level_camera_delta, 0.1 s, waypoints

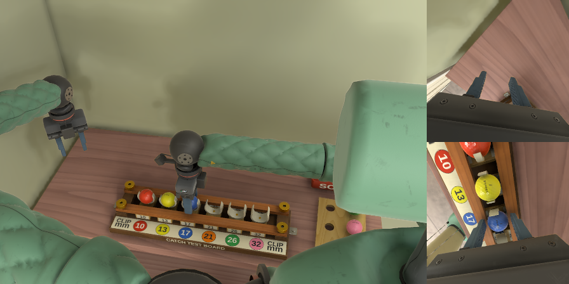R -76 953 803, 0 100 1, 20 -1 98, 54. L -427 881 949, 0 100 0, 92 0 39, 50. Base. Camera 1022, -1 67 74, 100 1 0

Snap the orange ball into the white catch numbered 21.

R499486500499501501500 L500500500500502500500 B500500500
